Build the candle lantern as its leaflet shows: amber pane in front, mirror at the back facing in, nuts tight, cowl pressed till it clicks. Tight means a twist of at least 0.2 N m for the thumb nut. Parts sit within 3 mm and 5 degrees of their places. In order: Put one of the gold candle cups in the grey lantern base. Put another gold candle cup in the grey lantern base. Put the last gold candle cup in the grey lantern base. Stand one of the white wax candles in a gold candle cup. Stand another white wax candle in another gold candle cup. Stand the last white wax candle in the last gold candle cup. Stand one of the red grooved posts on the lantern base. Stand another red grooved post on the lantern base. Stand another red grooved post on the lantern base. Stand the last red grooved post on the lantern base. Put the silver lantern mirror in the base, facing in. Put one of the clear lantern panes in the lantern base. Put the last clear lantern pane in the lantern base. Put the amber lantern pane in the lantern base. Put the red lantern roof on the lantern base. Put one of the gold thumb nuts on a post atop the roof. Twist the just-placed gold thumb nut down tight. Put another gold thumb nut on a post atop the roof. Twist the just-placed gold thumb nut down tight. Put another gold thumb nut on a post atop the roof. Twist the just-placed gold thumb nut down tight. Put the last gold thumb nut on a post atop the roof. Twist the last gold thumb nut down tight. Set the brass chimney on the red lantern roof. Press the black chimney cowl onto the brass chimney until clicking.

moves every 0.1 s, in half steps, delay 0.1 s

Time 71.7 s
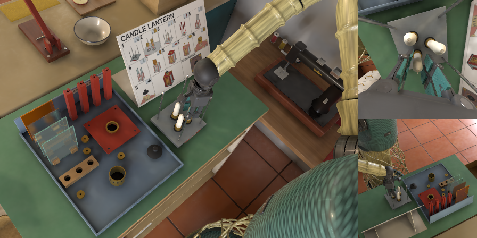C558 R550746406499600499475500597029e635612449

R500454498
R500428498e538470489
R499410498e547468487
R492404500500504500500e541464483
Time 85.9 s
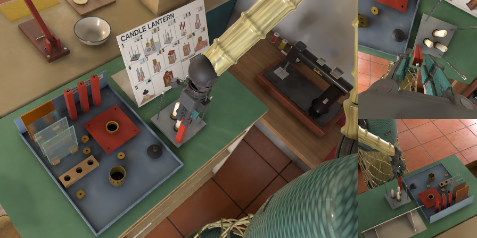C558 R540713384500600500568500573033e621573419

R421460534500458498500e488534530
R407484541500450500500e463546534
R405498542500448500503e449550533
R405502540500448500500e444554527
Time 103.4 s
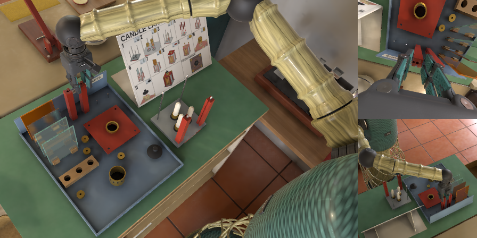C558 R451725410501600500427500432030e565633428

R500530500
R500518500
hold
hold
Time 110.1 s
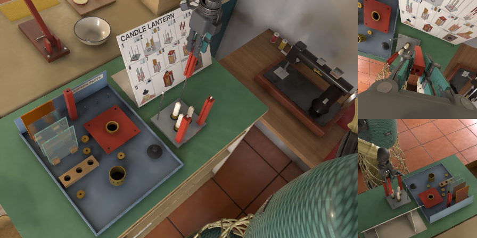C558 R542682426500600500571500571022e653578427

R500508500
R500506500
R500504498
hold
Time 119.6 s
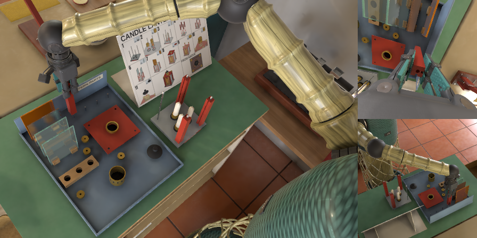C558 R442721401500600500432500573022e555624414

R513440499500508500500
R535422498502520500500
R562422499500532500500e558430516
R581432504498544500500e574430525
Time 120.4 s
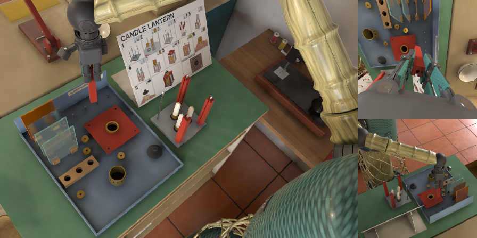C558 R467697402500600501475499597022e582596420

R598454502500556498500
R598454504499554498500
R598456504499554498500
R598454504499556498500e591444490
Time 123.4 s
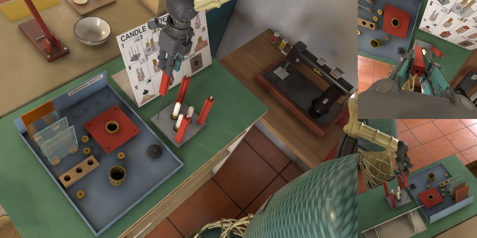C558 R520684405501600500570499571022e626569416

hold
hold
R500500498
R500518500
R498538500
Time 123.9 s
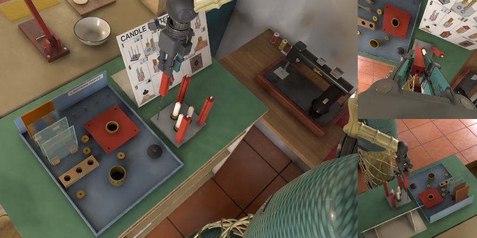C558 R520685405500600501570499571022e625569416

R498556500
R498566500
R498570500
R500570500
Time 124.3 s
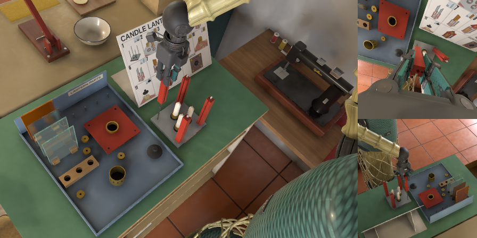C558 R520700405501600500570499571022e617572417

R500570498500500500500
R500570500
R498568500
R498568500
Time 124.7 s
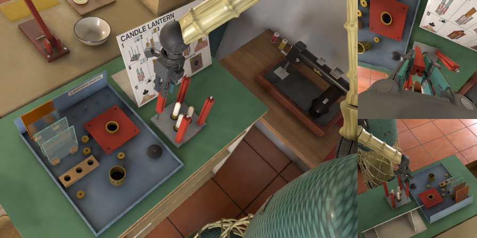C558 R521716405501600501570499571022e607576417

R498558500
R500546502
R500532502
R500522500
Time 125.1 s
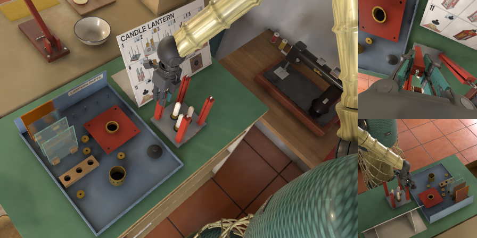C558 R521727405501600500570499571022e600580418

R498510500
R498502500
hold
hold
R498502500500500500511
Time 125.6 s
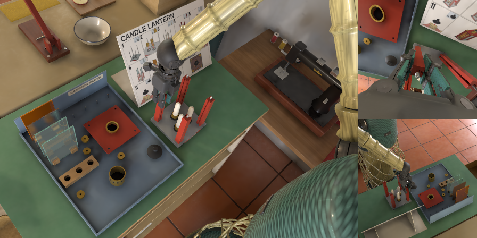C558 R521729405501600500570499571022e599581418

hold
hold
R500500500
R502488500
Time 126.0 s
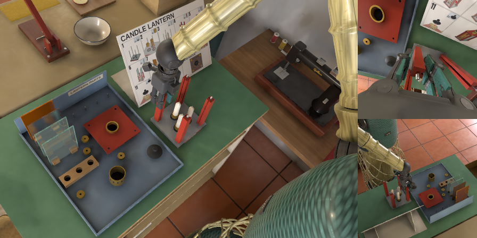C558 R520729405501600500570499571033e599581418

R502464499e526488502
R499438498e541480500
R494414499500498500500e551472494
R483406494498492500500e543474492
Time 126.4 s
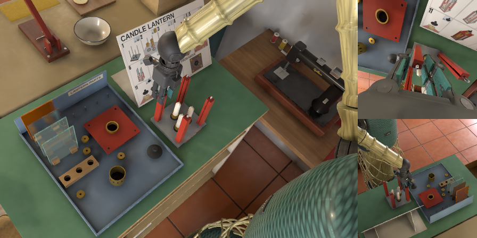C558 R520719405501600500570499571033e604578418

R456416485498480500500e516488496
R429438478500468498496e480506499
R410472473500458498500
R401494469500454500495
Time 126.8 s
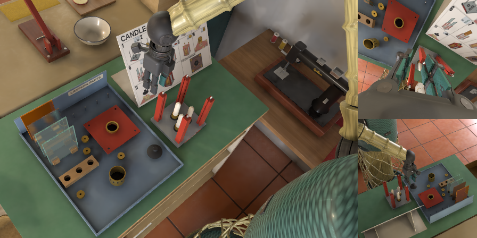C558 R509703402501600500556499583029e607575417

R399504469498452500500
R399506469498452500500e421550503
R399510469500452502500e422554499
R401510469500452502496e423552493
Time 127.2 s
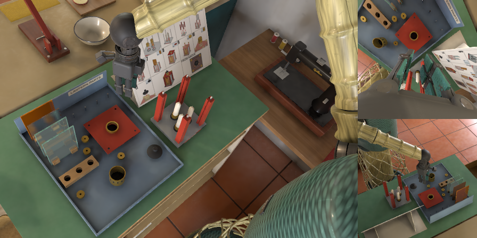C558 R484704394502600500518500598028e586587416

R399508467500452502500e422552489
R399508469500452502500e422554483
R399510469500452502500e423556479
R399510469500452502495e422558474
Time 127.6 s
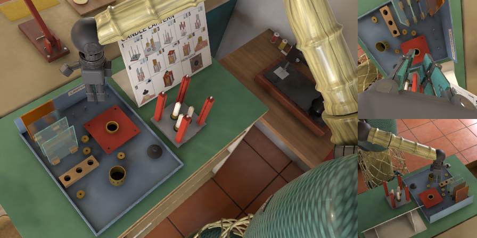C558 R465705388502600499486501599024e573596413

R401508469500452502500e423558469
R401508469500452502500e425562463
R399508469501452502500e424564456
R406514471501456502497
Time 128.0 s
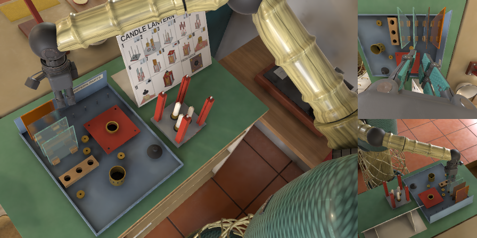C558 R443706381502600499451502587019e556610406

R422526474500464502500
R447532483500474502500
R475530492
R494522499
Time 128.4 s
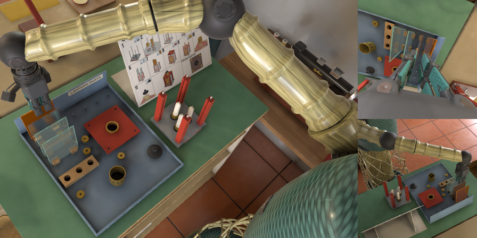C558 R428712376502600499432503573016e542623397

R501510502501500502500
hold
hold
hold
R500500500
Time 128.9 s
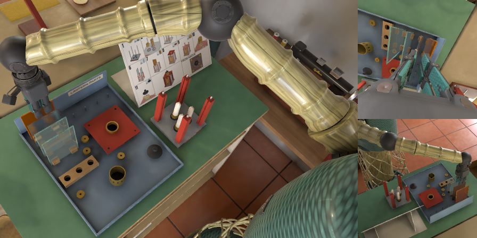C558 R428714376501600499431501573016e541624396

hold
hold
R503520497500500502497
R505540495499500504500e501516513
R503550497e500522510
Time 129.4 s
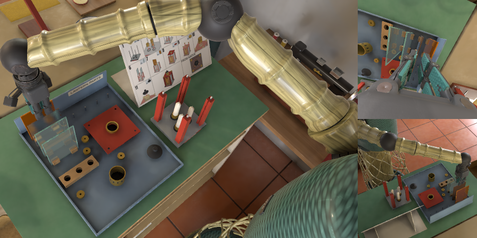C558 R428718376500600499431501573016e541626398

R502550499e495524505
R501546496e493524502
R500538498e492520500
R500528500e496514501
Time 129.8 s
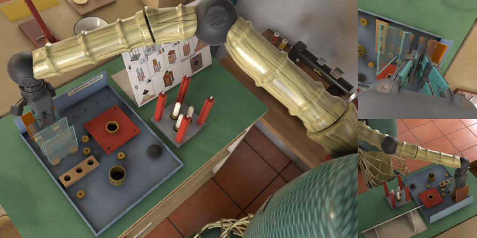C558 R428728376500600499432501573013e540630398

R500516500e498510501
R500506500
hold
R500498498502500500487
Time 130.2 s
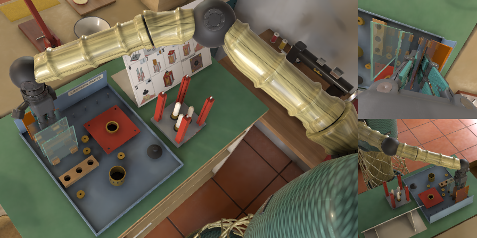C558 R428731376500600499432501573013e540632398

hold
hold
hold
R500496500
R500478500
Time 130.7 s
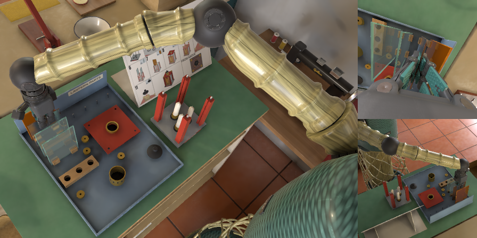C558 R428731376499600500432500573003e540632398

R500458500
R502452499
R502458499
R500474500
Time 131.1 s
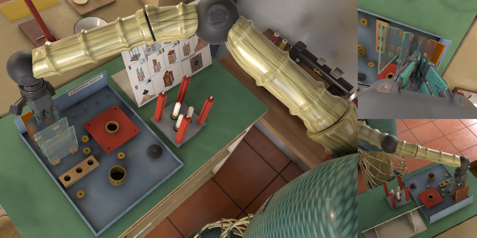C558 R428724376499600500432500573003e541628398

hold
hold
hold
hold
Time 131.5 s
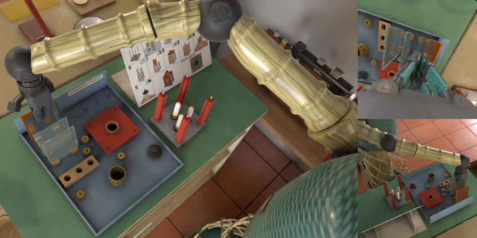C558 R428721376500600500432500573003e541626397

R502466500e509490506
R506432501
R513410505
R521402505
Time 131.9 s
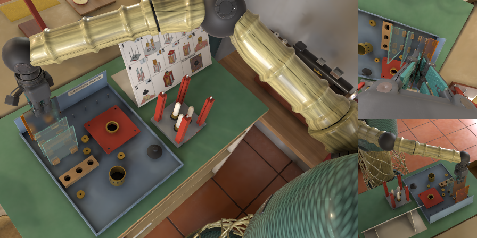C558 R429711376499600500432500573003e543623398

R531402510498500500500e541446518
R543408517e550448529
R558418525
R569426528498498500500
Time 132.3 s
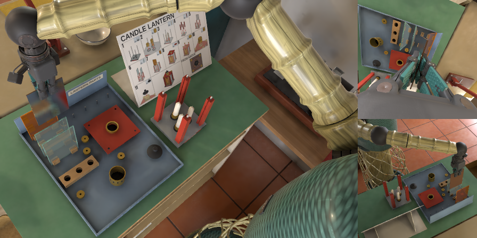C558 R437691379499600499432500573003e552610402

R580440528
R587454532498500500500e584460552
R592468537498500500500e587470555
R596480538e590474553
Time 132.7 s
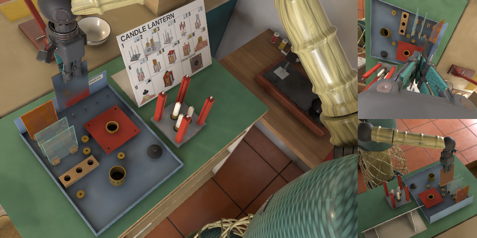C558 R455679386498600499431500572003e569598412

R598486539496498499500
R598492537
R598496537
R598496539499500498500e592496543
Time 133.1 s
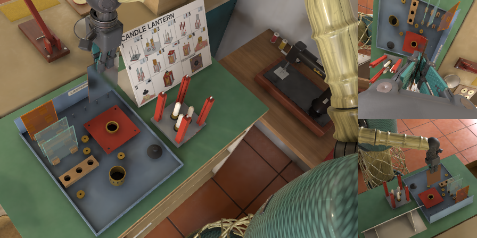C558 R479676396497600497430500572003e594592425

R598496539e596504544
R598498539498498500500
R598496539498498500500
R598496537
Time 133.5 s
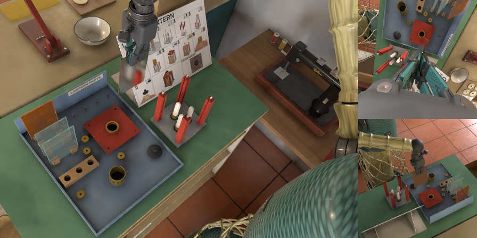C558 R497675404497600496430501571003e611592433

R598496537498500500500e601516531
R600496539496498499500e603524532
R600496539e603524526
R594500536e598526520
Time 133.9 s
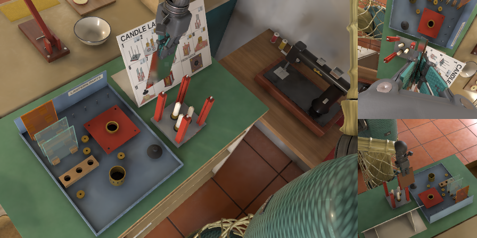C558 R519674412497600494429502570003e634595440

R570516526
R544530515
R518530509
R506520501
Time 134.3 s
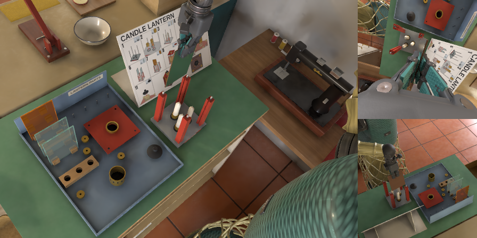C558 R532678418497600494429502570003e650600443

R500508498
hold
hold
hold
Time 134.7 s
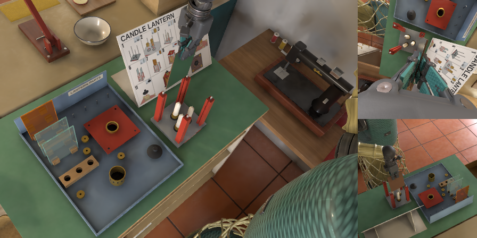C558 R533680418497600494429503570003e651601444

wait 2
R498506500
R496514499500502500500
R496516499
R499512498
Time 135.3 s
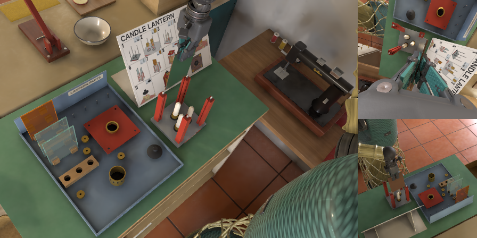C558 R532683418497600494430503571003e650601444

R499506498
hold
hold
hold
hold
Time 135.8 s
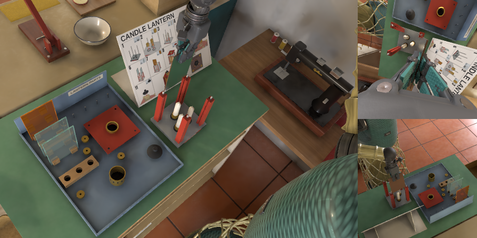C558 R532684418497600494430503571003e649602444

R500500498
R502504499
R502506499
R500506498
R500506498
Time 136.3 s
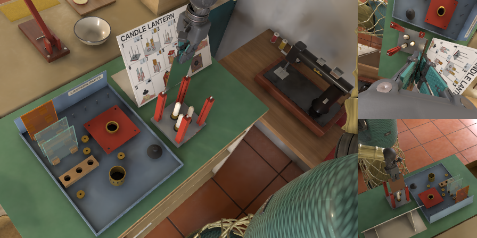C558 R532685418497600494430503571003e649602444

R502504500
R504504501
R502504500e503510505
R500506500
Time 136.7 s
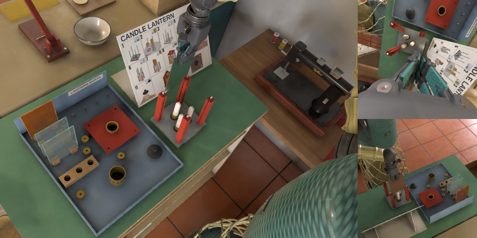C558 R533686418497600494430503571003e650602445

R500506500
R500504498
hold
hold
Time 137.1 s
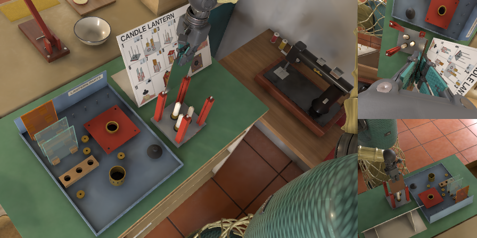C558 R533688418497600493430503571003e650604445

hold
R500500500
R497508497503500497500
R493514494503502495500
R491518494505502495500
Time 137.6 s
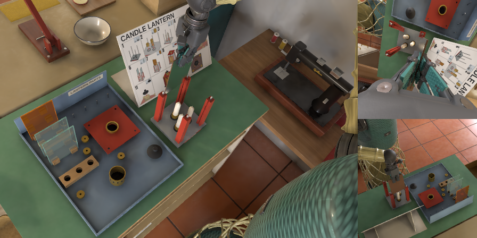C558 R532689418499600494430503571003e647603445

R494520492505500495500
R498524493
R497532495502500499500
R498548500
